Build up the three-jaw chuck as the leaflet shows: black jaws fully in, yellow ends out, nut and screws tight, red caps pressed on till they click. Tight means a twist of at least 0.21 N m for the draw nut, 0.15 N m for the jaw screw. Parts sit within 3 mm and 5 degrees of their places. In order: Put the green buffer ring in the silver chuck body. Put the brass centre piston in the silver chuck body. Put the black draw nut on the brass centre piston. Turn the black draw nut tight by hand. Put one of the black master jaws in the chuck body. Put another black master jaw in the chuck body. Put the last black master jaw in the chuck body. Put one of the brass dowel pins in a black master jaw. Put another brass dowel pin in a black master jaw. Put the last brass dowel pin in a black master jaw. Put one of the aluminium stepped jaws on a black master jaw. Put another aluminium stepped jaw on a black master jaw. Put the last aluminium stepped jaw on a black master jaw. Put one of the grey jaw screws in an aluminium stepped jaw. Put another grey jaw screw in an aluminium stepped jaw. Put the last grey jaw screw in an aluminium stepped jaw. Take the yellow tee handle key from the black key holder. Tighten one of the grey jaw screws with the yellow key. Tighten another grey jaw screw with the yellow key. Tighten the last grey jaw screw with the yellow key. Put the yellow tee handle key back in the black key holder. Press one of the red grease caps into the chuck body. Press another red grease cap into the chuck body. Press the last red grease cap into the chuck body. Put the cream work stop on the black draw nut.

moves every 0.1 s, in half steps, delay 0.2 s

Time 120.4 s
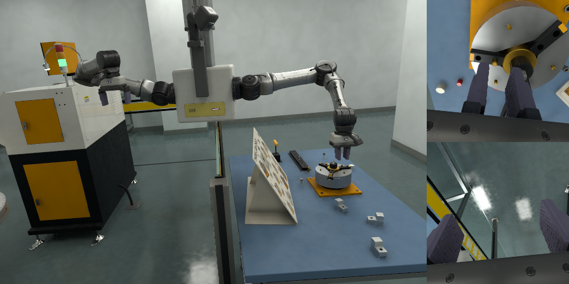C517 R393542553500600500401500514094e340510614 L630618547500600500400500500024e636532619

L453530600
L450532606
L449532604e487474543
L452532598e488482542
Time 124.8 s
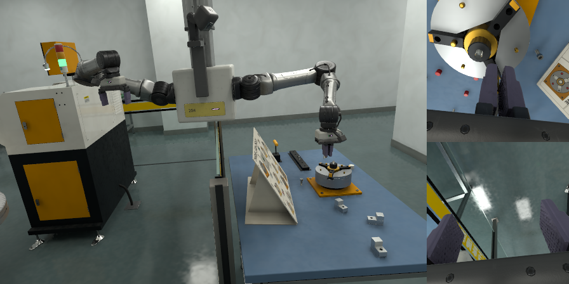C517 R393542553500600500401500514094e340510614 L616615544500600501400500500007e636535618

L505546470
L502550490
L500534500
hold
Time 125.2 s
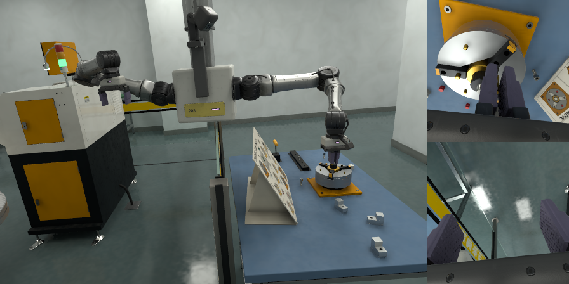C517 R393541553500600500401500514094e340510614 L618623534500600501400500500007e636541605

hold
hold
L500502500
L502506499
L502510499
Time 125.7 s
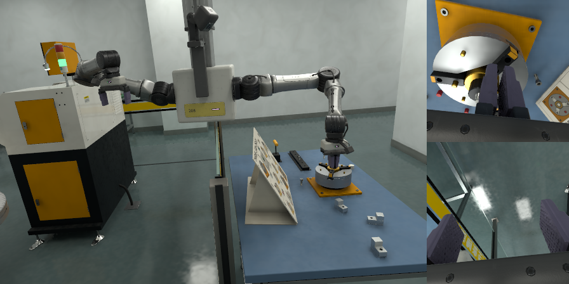C517 R393542553500600500401500514094e340510614 L618624534500600500400500500007e636541605

L500510500
L500508500
L500508500
L500506500
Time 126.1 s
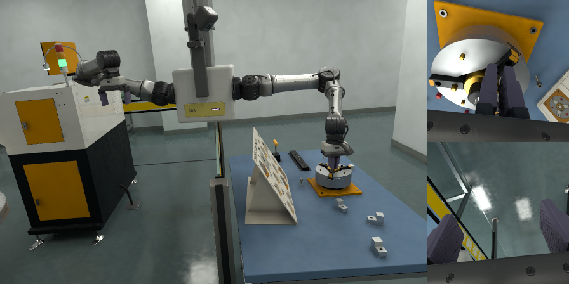C517 R393542553500600500401500514094e340510614 L618626534500600500400500500007e636542604

L500506500
L500506500
L500508500
L500510500
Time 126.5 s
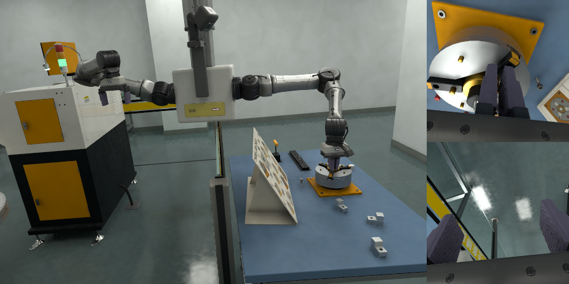C517 R393542553500600500401500514094e340510614 L618628534500600500400500500007e636542604

L500512500
L501512502
L501510502
hold
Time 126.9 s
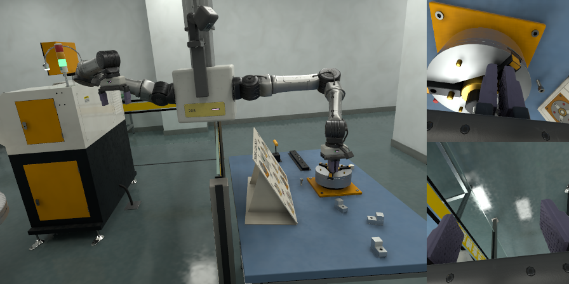C517 R393542553500600500401500514094e340510614 L618630534500600500400500500007e636543603

hold
L500500500500500500533
hold
hold
hold
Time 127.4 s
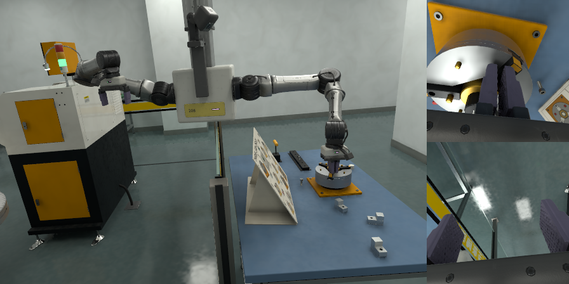C517 R393542553500600500401500514094e340510614 L618631534500600500400500500008e636543602

hold
hold
hold
hold
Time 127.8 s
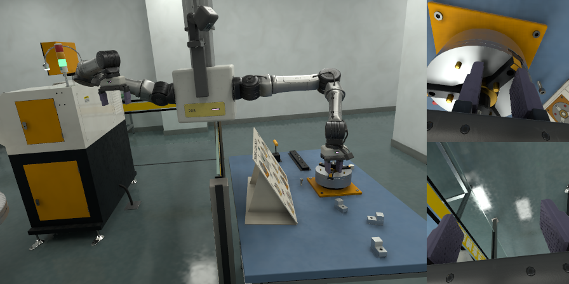C517 R393542553500600500401500514094e340510614 L618631534500600500400500500039e636543602

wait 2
L499480498500498500500
L498466492
L497474472500494500500
L493494452500488500500
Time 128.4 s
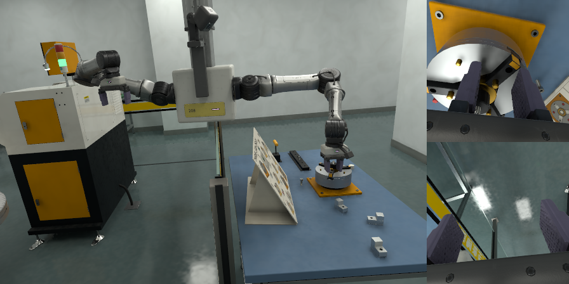C517 R393542553500600500401500514094e340510614 L618628534500600500400500499040e636543603

L485512424500480500500
L482522406500474500500
L481528395500472500500
L482530398500474500500e467544407
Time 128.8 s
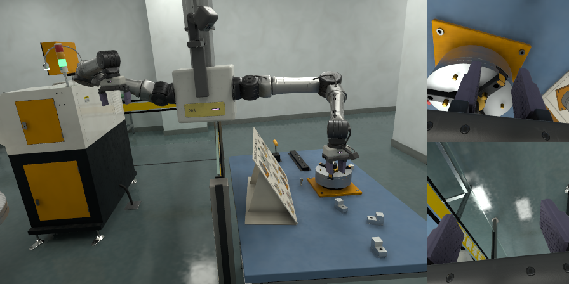C517 R393542553500600500401500514094e340510614 L615628519500600500401500486040e634549591

L484532418500478500500
L488534439499484498500
L496542466499492498500
L500544487500496500500
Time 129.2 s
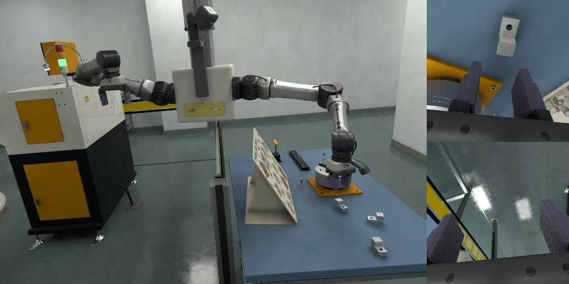C517 R393541553500600500401500514094e340510614 L612635501500600501405500470040e627557575

L501530497
hold
hold
hold
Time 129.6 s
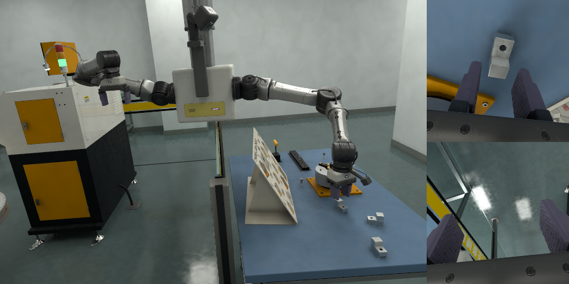C517 R393542553500600500401500514094e340510614 L612641500499600501405500468040e625560572

hold
L500516491499504498500
L501530484499506498500
L500538487500506500500
L500538496
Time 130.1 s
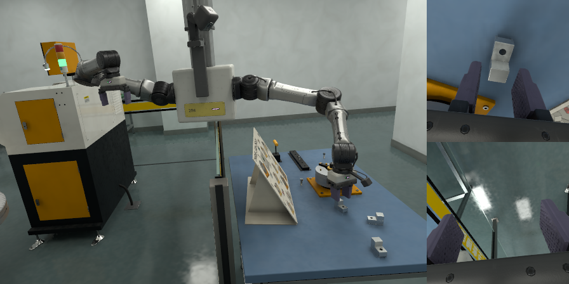C517 R393542553500600500401500514094e340510614 L612643498500600501405500470040e624561571

L501538502
L500534500
L500520500
hold
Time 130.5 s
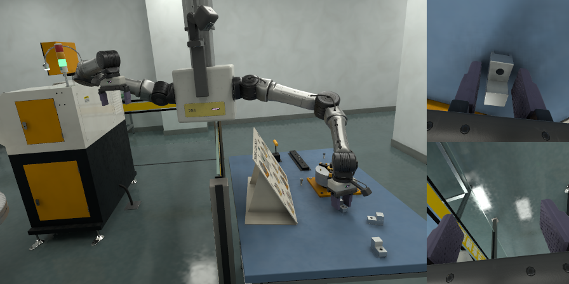C517 R393542553500600500401500514094e340510614 L612651497500600501404500472040e622565568

hold
hold
L500500500
L500500500500500500460
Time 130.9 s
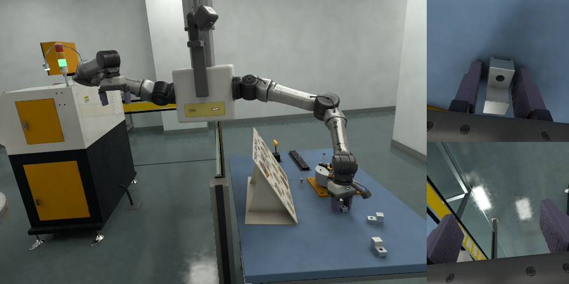C517 R393542553500600500401500514094e340510614 L612653497500600501404500472040e621566567

hold
hold
hold
hold
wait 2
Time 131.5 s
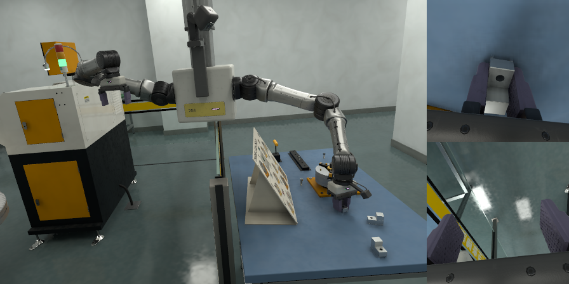C517 R393542553500600500401500514094e340510614 L612653497500600501404500472024e621566567

hold
L500470500
L500438500
L504404507498504501500
L505390522500514500500
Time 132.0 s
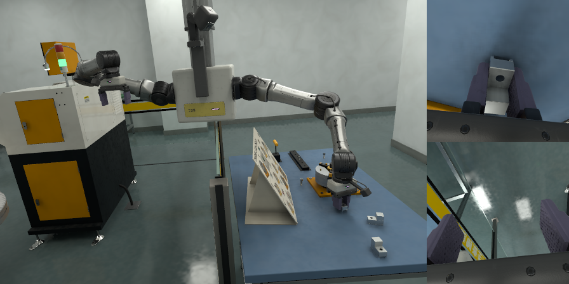C517 R393541553500600500401500514094e340510614 L612647497500600500404500472024e623564569

L507400555500534500500
L510426587501554502500
L514450612503568501500
L514466621503574501500
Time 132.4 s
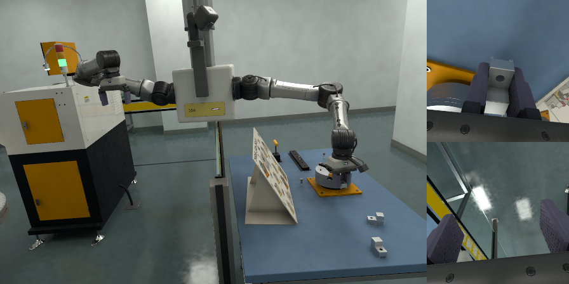C517 R393541553500600500401500514094e340510614 L613628505500600499401500489024e628555578

L512476612501568502500
L511486594501558502500e514460583
L508504562502538499500e507480548
L503520532502520499500e503496519
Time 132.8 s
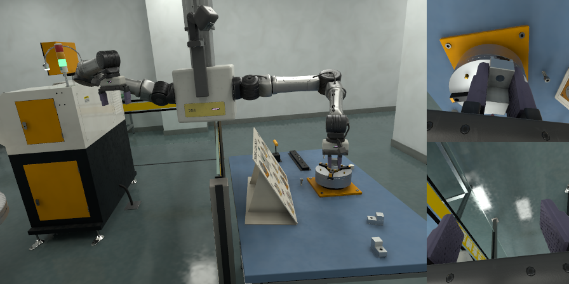C517 R393542553500600500401500514094e340510614 L616621531500600500409500542024e636542603

L499518512
hold
hold
L502500499
